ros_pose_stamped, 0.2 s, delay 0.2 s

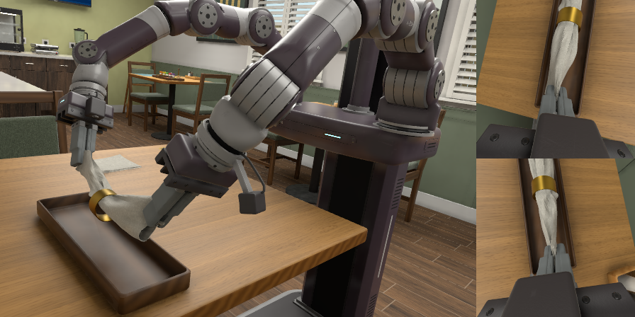R 658 -135 113, 27 51 -81, 94 4 34, 7. L 651 141 112, 31 -49 -81, -94 -2 -34, 7. Base. Camera 898 559 332, -66 -71 -26, -75 65 10
right_pose: {position: {x: 0.6582, y: -0.1354, z: 0.1134}, orientation: {x: -0.627, y: -0.717, z: -0.297, w: 0.068}}
right_gripper: {position: 0.0065}
left_pose: {position: {x: 0.6515, y: 0.1414, z: 0.1116}, orientation: {x: 0.649, y: -0.697, z: 0.299, w: 0.056}}
left_gripper: {position: 0.0065}
base: {forward: 0.0000, left: 0.0000, turn_left: 0.000}

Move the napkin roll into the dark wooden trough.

right_pose: {position: {x: 0.6857, y: -0.1357, z: 0.0904}, orientation: {x: -0.622, y: -0.715, z: -0.316, w: 0.050}}
right_gripper: {position: 0.0044}
left_pose: {position: {x: 0.6741, y: 0.1437, z: 0.0899}, orientation: {x: 0.645, y: -0.696, z: 0.314, w: 0.036}}
left_gripper: {position: 0.0075}
